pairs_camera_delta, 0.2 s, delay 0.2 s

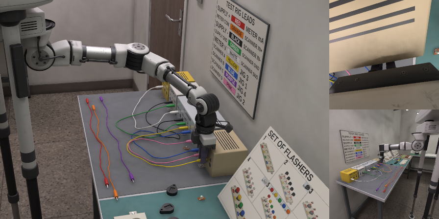R 138 180 1580, -3 88 47, 25 46 -85, 10. Base. Camera 946, 5 -88 -47

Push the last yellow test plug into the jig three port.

position x=-2 y=+0 z=+0 rotation rx=+0.1 ry=+0.0 rz=+0.0 grip=+15 | base forward=+0 left=+0 turn_left=+0.0
